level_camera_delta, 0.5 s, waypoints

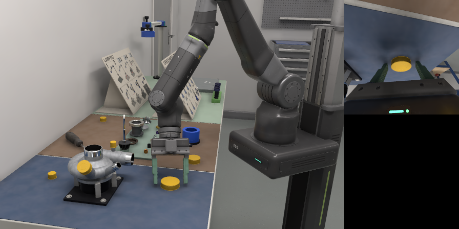R 7 489 901, 4 87 -50, 100 0 8, 76. Camera 507, 1 30 95, 100 -2 0

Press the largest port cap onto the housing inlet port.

R500500500500500500454
